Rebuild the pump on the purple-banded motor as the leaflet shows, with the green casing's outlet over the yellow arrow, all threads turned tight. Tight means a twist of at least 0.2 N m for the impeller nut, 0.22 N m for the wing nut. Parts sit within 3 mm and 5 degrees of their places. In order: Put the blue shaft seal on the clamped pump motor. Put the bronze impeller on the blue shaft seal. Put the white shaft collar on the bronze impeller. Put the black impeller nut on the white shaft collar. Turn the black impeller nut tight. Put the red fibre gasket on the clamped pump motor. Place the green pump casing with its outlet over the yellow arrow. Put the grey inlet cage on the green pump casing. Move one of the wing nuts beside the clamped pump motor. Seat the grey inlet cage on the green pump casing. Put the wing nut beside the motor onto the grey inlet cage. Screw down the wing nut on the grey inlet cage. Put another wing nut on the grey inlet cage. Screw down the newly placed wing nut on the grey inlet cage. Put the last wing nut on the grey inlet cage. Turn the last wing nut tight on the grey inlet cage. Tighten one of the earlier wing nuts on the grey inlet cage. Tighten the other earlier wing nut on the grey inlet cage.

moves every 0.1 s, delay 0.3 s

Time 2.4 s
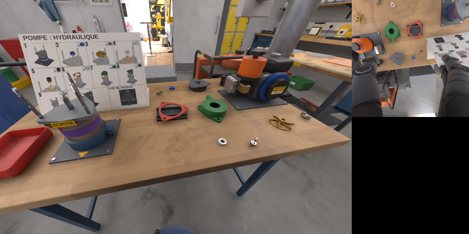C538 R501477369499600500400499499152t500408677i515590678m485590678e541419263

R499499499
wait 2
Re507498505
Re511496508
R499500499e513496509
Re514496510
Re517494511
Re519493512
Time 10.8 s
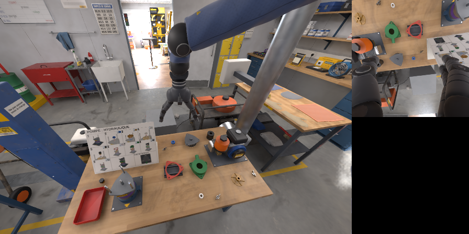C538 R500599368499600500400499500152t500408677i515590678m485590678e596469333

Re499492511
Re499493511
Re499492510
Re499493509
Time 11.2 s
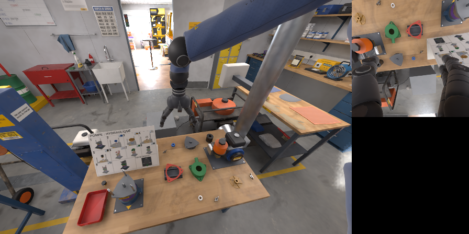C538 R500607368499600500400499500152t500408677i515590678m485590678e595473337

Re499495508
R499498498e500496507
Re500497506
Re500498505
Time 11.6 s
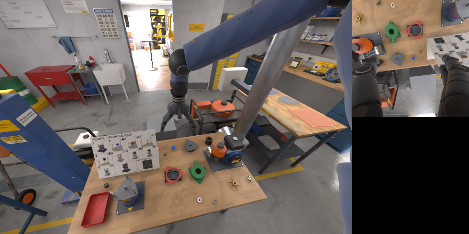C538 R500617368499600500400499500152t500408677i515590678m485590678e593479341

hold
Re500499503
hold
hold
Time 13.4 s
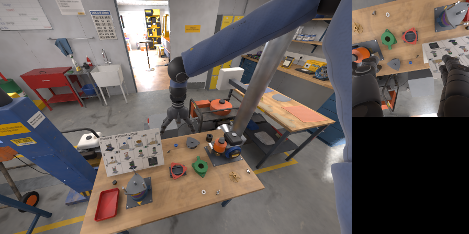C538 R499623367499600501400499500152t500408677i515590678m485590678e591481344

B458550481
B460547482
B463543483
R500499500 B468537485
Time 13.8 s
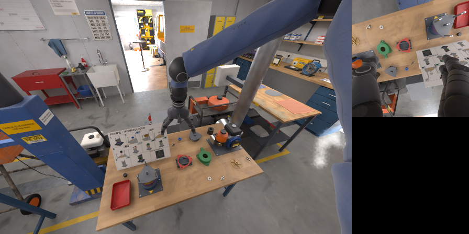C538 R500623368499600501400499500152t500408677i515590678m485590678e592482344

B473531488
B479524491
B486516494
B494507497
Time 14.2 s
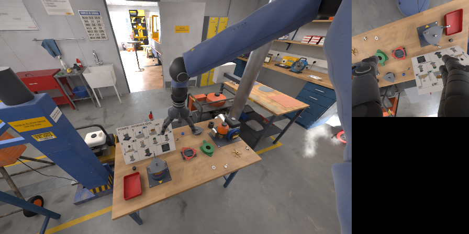C538 R501623368499600501400499500152t500408677i515590678m485590678e592482343

hold
hold
hold
hold
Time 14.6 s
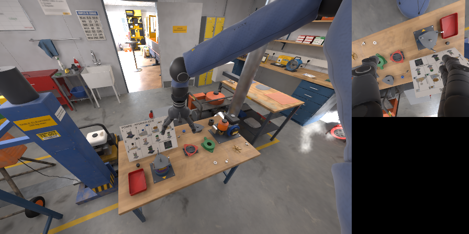C538 R501623369499600501400499500152t500408677i515590678m485590678e594482346

hold
hold
hold
hold
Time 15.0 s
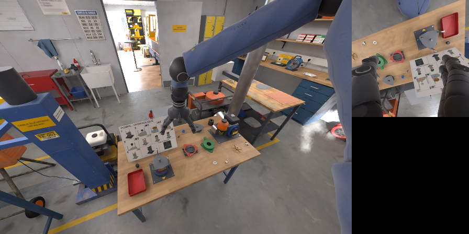C538 R500623368499600500400499500152t500408677i515590678m485590678e592482344

hold
hold
hold
hold
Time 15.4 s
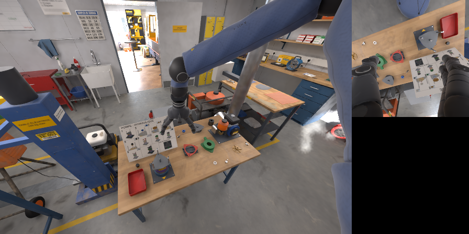C538 R500623368499600501400499500152t500408677i515590678m485590678e592482344

hold
hold
hold
hold
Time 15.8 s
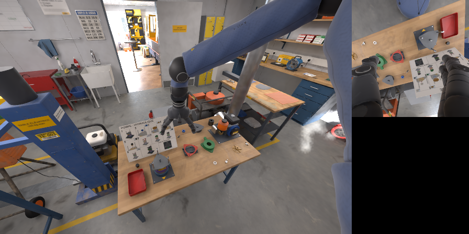C538 R500623368499600501400499500152t500408677i515590678m485590678e592482344

hold
R500501508500502500500t500502500i500498500m500498500
R502503519501504500500t500511500i500489500m500489500
R506507533503507501500t500512500i500488500m500488500e505511505
R509510543507510502500t500510499i500490499m500490499e510513505
R510511549514511505500t500508499i500490499m500490499e518516503
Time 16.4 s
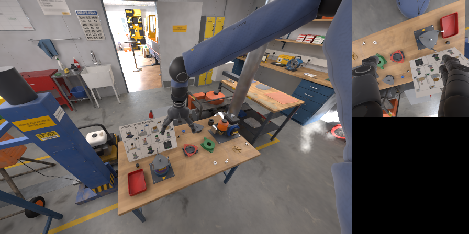C538 R501623369499600501400499501152t500409677i515590678m485590678e592482345

R510511549520511507500t500506500i500489500m500489500e526517501
R510511546523511509500t500506500i500488500m500488500e529523502
R508510544525510509500t500507500i500488500m500488500e535539506
R509511547523510509500t500507500i500488500m500488500e534545507
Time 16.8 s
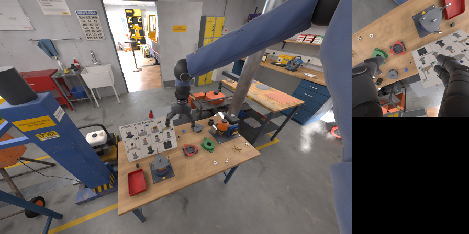C538 R504628387496599511401494514129t500423677i515574678m485574678e596487346

R510513552520511509500t500508500i500488500m500488500e524539507
R510514554513511507500t500508500i500488500m500488500e512533508
R508517554506510506500t500509500i500488496m500488496e504531510
R508521553503510505500t500509500i500488490m500488490e499532512
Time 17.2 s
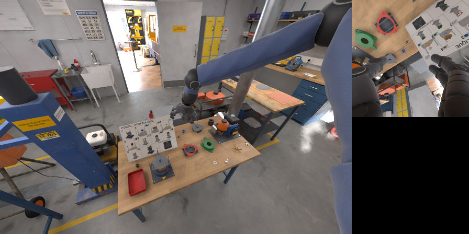C538 R508633409488590543406476525105t500432677i515559678m485559678e608501349

R509526551502510505500t500510500i500487483m500487483e496534513
R508533547501509505500t500509500i500490487m500490487e493537514
R508537543498508503500t500511493i500496492m500496492e487539516
R506541538490507501500t500512488i500498498m500498498e476536518
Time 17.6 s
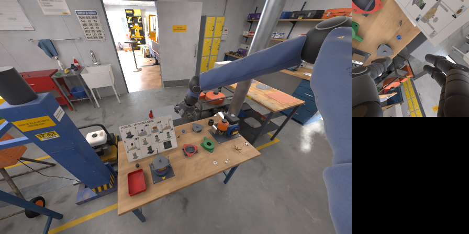C538 R512641433488583554414464536078t500442677i515543673m485543673e609513353

R504544533483506500500t500512484
R501542526479505498500t500510492i500498500m500498500e459547521
R501539518478504497500t500499502i500499500m500499500e452549520
R501537512480503497500t500500499e446542517
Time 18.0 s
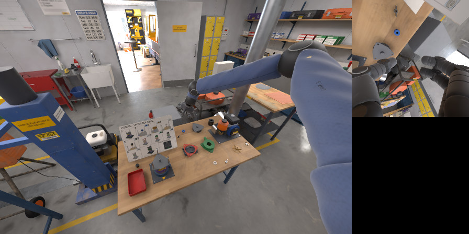C538 R516658453491587549421464549054t500457670i515534660m485534660e602528359

R500534508484501497500t500502496e442538513
R499533506485501497500t500506497i500496499m500496499e436541511
R499535504488501498500t500498500i500501500m500501500e439545508
R498535504493501498500t500500498i500501500m500501500e448550502
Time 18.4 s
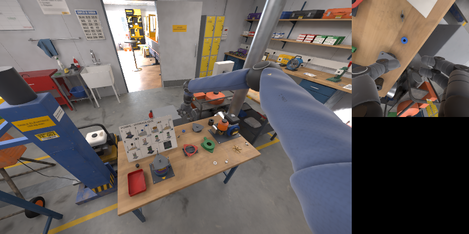C538 R518677461496598519423485562047t500462664i515532660m485532660e583545367

R499534499t500500498e465547500
R499525497499500499500e478532497
R501510499
hold
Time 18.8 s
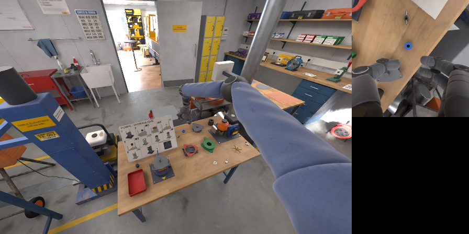C538 R519693463499600501424499564045t500465660i515532660m485532660e561563369

R499497499
hold
hold
hold
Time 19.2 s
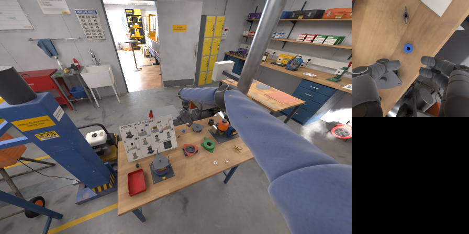C538 R518699463500600499424500564044t500466659i515532660m485532660e557569369

hold
hold
hold
R499497497
R499497496
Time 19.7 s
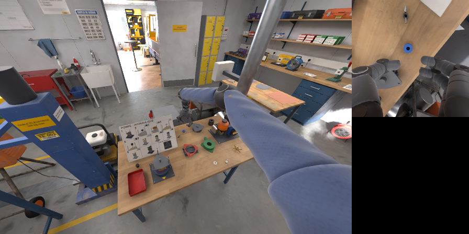C538 R518700463500600500424500564044t500466659i515532660m485532660e557569369

hold
hold
hold
R499506495
R498515492
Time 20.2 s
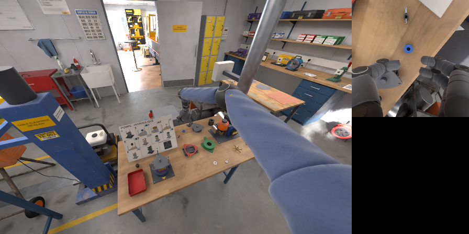C538 R518699463500600500424500564044t500466659i515532660m485532660e558568369

R498524489
R497528488
R497527489
R497522492
R498516495
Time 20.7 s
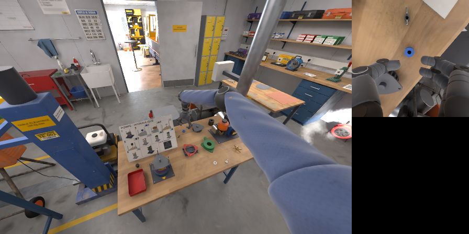C538 R518706460500600499424501564044t500466659i515532660m485532660e558572369

R499513496
R499508498
R500505499
R500502499
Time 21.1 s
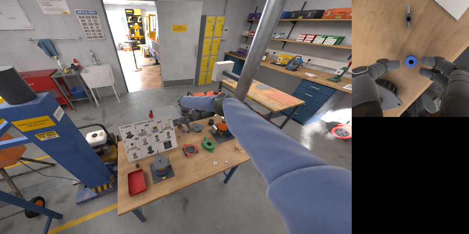C538 R517716457500600499424501564044t500466659i515532660m485532660e557580367

R500500498
hold
hold
R499500498
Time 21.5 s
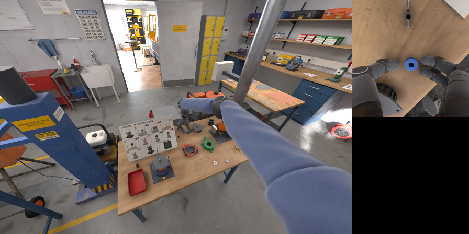C538 R517720458500600499424500564044t500466659i515532660m485532660e556582367

R499502498
Rm500501501
Ri500501501
hold
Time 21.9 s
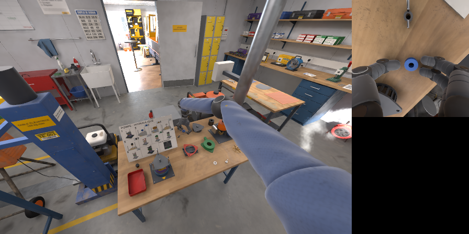C538 R517720458500600500424500564044t500466659i515532660m485532659e556583367

hold
R500500498t500506500i500496501m500496501
hold
Rt500505500i500495500m500495500
R500500497t500503500i500495500m500495500
Ri500495500m500495500
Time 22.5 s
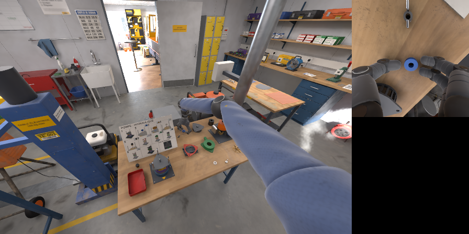C538 R517720458500600500424500564039t500469659i515530660m485530660e556583367

Rt500502500i500496500
Rt500503500i500496500m500496500
Ri500496501m500496501
Rt500503501i500496501m500496501
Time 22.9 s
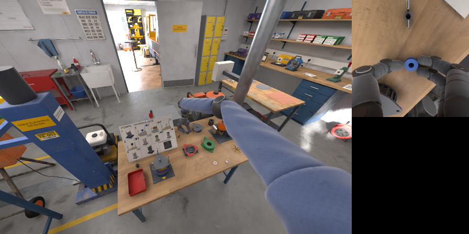C538 R517720458500600500424500564029t500473658i515525660m485525659e556583367

Rt500499500i500499500m500496500
Rt500500499m500499500
Rt500502499i500498499m500499499
Rt500503499
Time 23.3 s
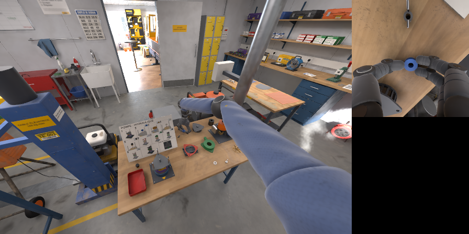C538 R517720458500600500424500564024t500475659i515521660m485521660e556583367

Rt500504499i500497499m500498499
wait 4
R500497498
R500494498
R499491498
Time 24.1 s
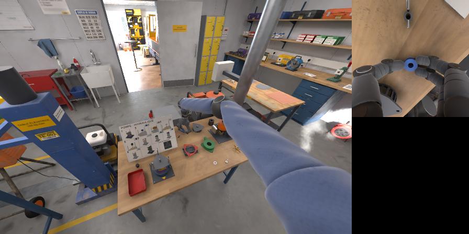C538 R517720458500600500424500564023t500475658i515521660m485521660e556583367

R499488498
R499487498e496494500
R500486498
R499488499
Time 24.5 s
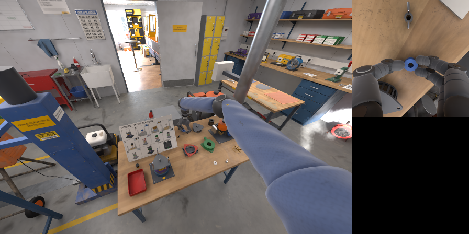C538 R517718457500600500424500564023t500476658i515521660m485521660e557581367

R500491498
R499495498
hold
hold
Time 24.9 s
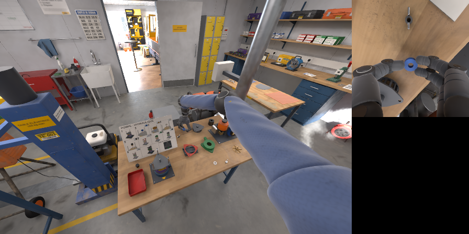C538 R517713458500600500424500564023t500476658i515521660m485521660e559577368

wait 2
R500488498
R500476498
R500461499
R499450498
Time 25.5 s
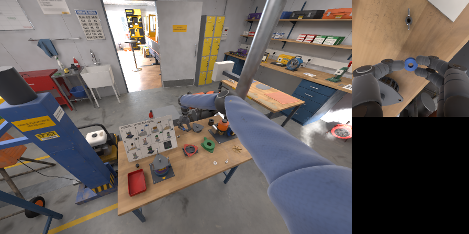C538 R517712457500600500424500564023t500476658i515521660m485521660e559576368

R499441497e509463501
R498439494e509462502
R495439489e511462500
R492440484e512463498
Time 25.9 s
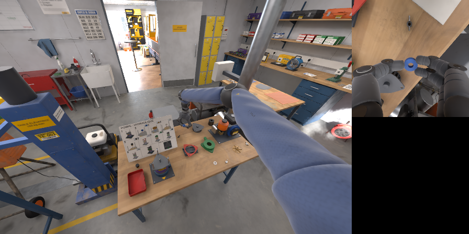C538 R517697457500600500424500564023t500476658i515521660m485521660e566565369

R488444476499499500500e513465496
R484449469e513468495
R480459459499498500500e515475494
R477466453499498500500e513480495
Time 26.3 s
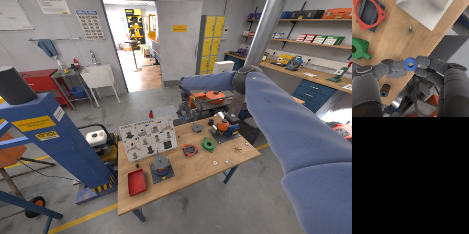C538 R515672453500600501423499564023t500476658i515521660m485521660e574547368

R474478448498498500500e510488496
R472486446498498500500e507492497
R472495443498498500500e506497498
R472500443499498500500e502502500
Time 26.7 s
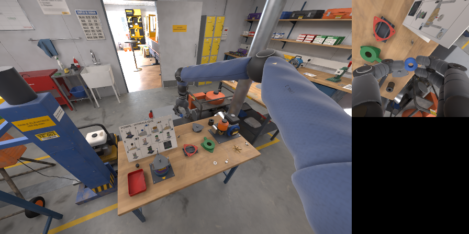C538 R508653437500600501422499562023t500476658i515521660m485521660e583533365

R471504443499497501500e494493500
R471506443e489488500
R472506443499498500500e490494501
R472506443499497500500e489503503
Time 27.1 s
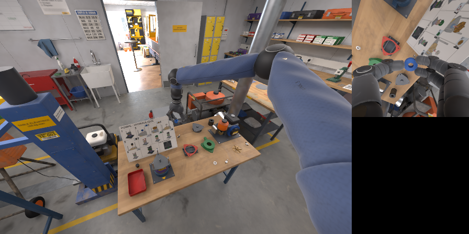C538 R497650414500600501420499560023t500476658i515521660m485521660e587530364

R472507443e488507504
R471508443499498501500e484510505
R472509444499497501500e481510505
R473510447
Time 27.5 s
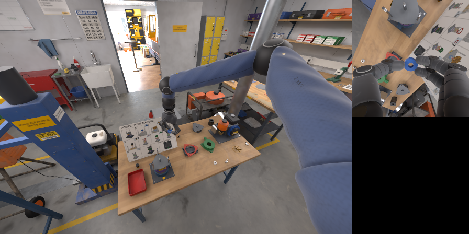C538 R485652390499600501418499557023t500476658i515521660m485521660e582526365

R478515455499498500500
R483521466
R491526481
R497527493e496521504
